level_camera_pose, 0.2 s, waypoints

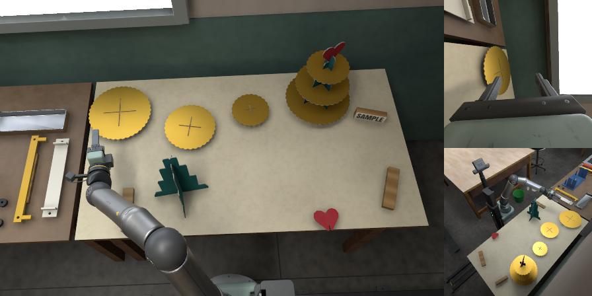R -460 1134 592, -22 24 95, 5 -97 25, 74. Base. Camera 1314, -3 90 44, 100 3 0
R385784398478524595505403525074 B500500500

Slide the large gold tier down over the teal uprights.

R384796404491519598504402520074
